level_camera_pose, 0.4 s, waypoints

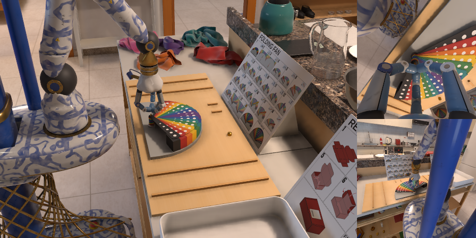R -106 691 1183, 0 100 -1, 92 0 40, 0, tips 0 -7 132, 7 3 133, -8 4 134. Base. Camera 1573, -1 52 85, 100 2 0
R473673546500600499592500540000t500500500i500500500m500500500 B500500500

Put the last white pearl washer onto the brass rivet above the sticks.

R511673550507599485591500541000t500502498i496499498m505498497
